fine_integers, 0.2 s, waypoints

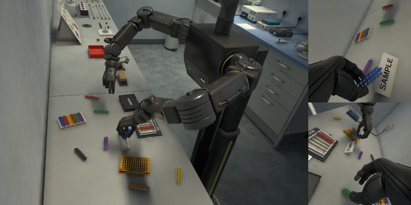R 429 -261 128, 0 0 -100, 35 94 0, 23, tips 13 22 104, 20 57 106, 5 57 105, -8 34 56, -18 33 50. L 442 40 89, 7 8 -99, -81 59 -1, 12, tips 13 -27 104, 20 -52 105, 5 -52 105, -8 -35 47, -18 -35 43. Base. Camera 709 784 810, -37 -74 -56, -92 37 12
42890,-26109,12751,5502,30908,70,2309,1293,2175,10418,2004,5742,10563,510,5748,10503,-841,3406,5557,-1811,3258,4986,44224,4033,8863,-13752,27153,602,1238,1301,-2682,10432,1967,-5168,10539,498,-5191,10519,-808,-3513,4738,-1845,-3518,4280,0,0,0

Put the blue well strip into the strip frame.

42873,-26111,12671,5335,30986,-95,2300,1307,2338,10418,2004,5724,10559,515,5780,10510,-847,3390,5504,-1789,3251,4932,36086,-861,8566,-5450,29501,341,19,1464,-4111,9991,1860,-4416,10240,464,-4486,10213,-812,-3543,4708,-1801,-3450,4331,61,21,0
